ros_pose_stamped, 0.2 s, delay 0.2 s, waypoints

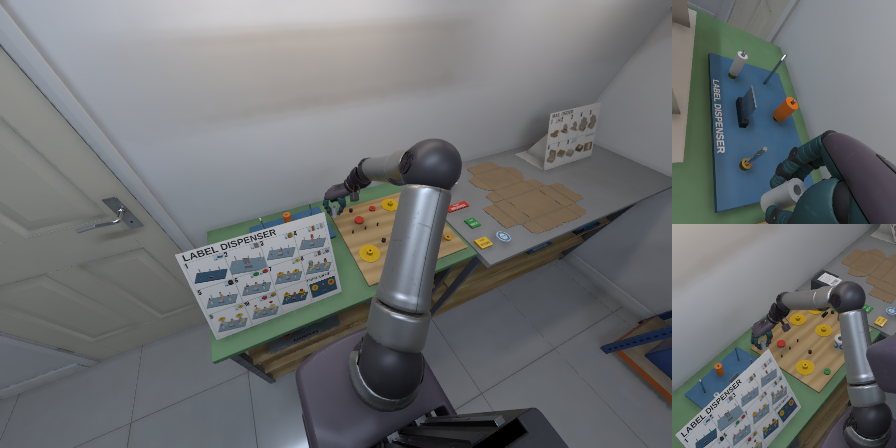R 604 -110 127, 0 -1 -100, 59 81 -1, 14, tips 16 32 124, 24 62 126, 7 62 126, -10 42 56, -22 42 51. Base. Camera 15 123 764, 62 -25 -75, -37 -93 0
pose: {position: {x: 0.6038, y: -0.1095, z: 0.1271}, orientation: {x: 0.308, y: 0.951, z: -0.003, w: 0.000}}
gripper: {position: 0.0143}
thumb: {thumb_x: 0.0155, thumb_y: 0.0325, thumb_z: 0.1242}
index: {index_x: 0.0237, index_y: 0.0615, index_z: 0.1255}
middle: {middle_x: 0.0066, middle_y: 0.0619, middle_z: 0.1256}
ring: {ring_x: -0.0104, ring_y: 0.0422, ring_z: 0.0559}
little: {little_x: -0.0219, little_y: 0.0415, little_z: 0.0507}
base: {forward: 0.0000, left: 0.0000, turn_left: 0.000}

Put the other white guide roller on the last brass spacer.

pose: {position: {x: 0.6178, y: -0.0405, z: 0.1285}, orientation: {x: 0.195, y: 0.981, z: 0.001, w: 0.000}}
gripper: {position: 0.0012}
thumb: {thumb_x: 0.0165, thumb_y: 0.0459, thumb_z: 0.1202}
index: {index_x: 0.0226, index_y: 0.0550, index_z: 0.1237}
middle: {middle_x: 0.0063, middle_y: 0.0542, middle_z: 0.1227}
ring: {ring_x: -0.0106, ring_y: 0.0424, ring_z: 0.0557}
little: {little_x: -0.0215, little_y: 0.0415, little_z: 0.0507}
base: {forward: 0.0006, left: 0.0002, turn_left: 0.000}
